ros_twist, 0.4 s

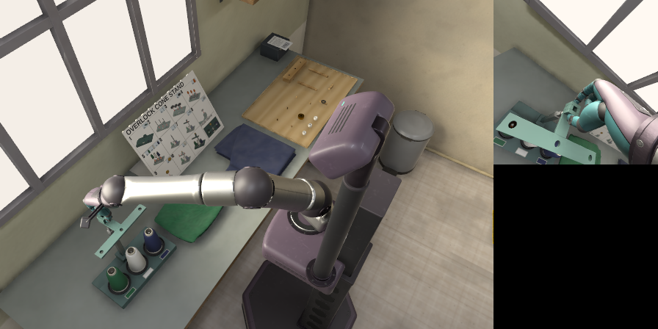R 569 388 301, 0 0 -100, 100 2 -1, 10, tips 15 29 124, 16 65 125, 7 45 63, -10 43 56, -22 42 50. Base. Camera -122 676 1363, 32 -51 -79, -84 -54 1

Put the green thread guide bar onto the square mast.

twist: {linear: {x: 0.000, y: 0.002, z: -0.022}, angular: {x: -0.03, y: 0.03, z: -0.02}}
gripper: {position: 0.000}
thumb: {thumb_x: 0.000, thumb_y: 0.000, thumb_z: 0.000}
index: {index_x: 0.000, index_y: 0.000, index_z: 0.000}
middle: {middle_x: 0.000, middle_y: 0.000, middle_z: 0.000}
ring: {ring_x: 0.000, ring_y: 0.000, ring_z: 0.000}
little: {little_x: 0.000, little_y: 0.000, little_z: 0.000}
cmd_vel: {linear: {x: 0.000, y: 0.000}, angular: {z: 0.000}}
